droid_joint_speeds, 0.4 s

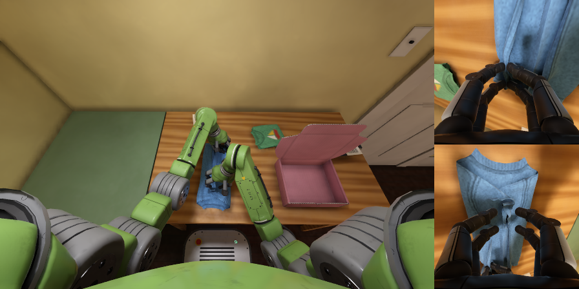R joints -26 -12 16 116 139 145 66, 349 7 58, 1 30 -96, 0 96 30, 29, tips 18 -23 146, 18 23 146, -18 23 146, -18 -23 146. L joints -18 9 42 46 54 -110 -35, 545 -39 28, 0 -34 -94, 0 94 -34, 0, tips 19 6 148, 18 -9 149, -18 -7 149, -18 7 147. Torso joints 720. Base. Head 0 57. Camera 103 0 753, 54 0 -84, 0 -100 0

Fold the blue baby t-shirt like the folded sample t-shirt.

[0.19, -0.15, 0.41, -0.20, -0.62, 0.55, -0.70, 0.77, 0.000, 0.000, 0.000, 0.000, 0.000, 0.000, 0.000, 0.000, 0.000, 0.000, 0.000, 0.000, -0.06, 0.02, 0.01, -0.01, -0.10, -0.03, 0.07, 0.74, 0.001, 0.103, 0.028, 0.000, -0.126, 0.047, 0.000, -0.132, 0.048, 0.000, 0.122, 0.046, 0.000, 0.000, 0.000, 0.000, 0.00, 0.00]
